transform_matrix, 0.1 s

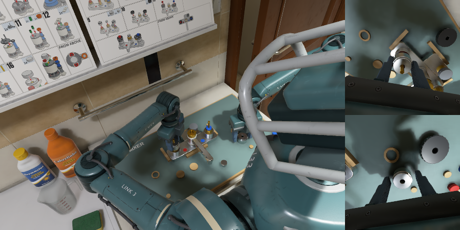R 368 -183 870, 0 0 -100, -31 -95 0, 56. L 459 81 928, 0 0 -100, 51 -86 0, 40. Base. Camera -57 310 1661, 63 -29 -72, -50 -86 -9
right matrix: 0.952 -0.305 0.000 0.368 -0.305 -0.952 -0.002 -0.183 0.000 0.002 -1.000 0.870; gripper: 0.056
left matrix: 0.858 0.513 -0.002 0.459 0.513 -0.858 0.004 0.081 0.001 -0.004 -1.000 0.928; gripper: 0.040
base: 0.000 0.000 0.000

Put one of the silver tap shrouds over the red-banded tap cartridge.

right matrix: 0.952 -0.306 -0.001 0.368 -0.306 -0.952 -0.002 -0.183 0.000 0.002 -1.000 0.870
left matrix: 0.849 0.528 -0.002 0.459 0.528 -0.849 0.004 0.081 0.000 -0.004 -1.000 0.917; gripper: 0.031
